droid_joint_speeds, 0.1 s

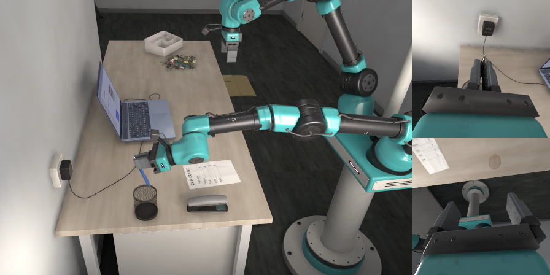R joints -14 28 84 -20 74 21, 639 -235 398, 0 0 -100, 0 -100 0, 94. L joints -2 73 28 10 11 147, 1025 223 230, 92 -20 -33, -21 -98 -1, 9. Camera 1002 1141 965, -17 -80 -57, -98 17 4

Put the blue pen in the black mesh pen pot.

[0.00, 0.00, 0.00, 0.00, 0.00, 0.00, 0.00, 0.01, 0.08, -0.20, -0.04, 0.12, 0.04, 0.92]
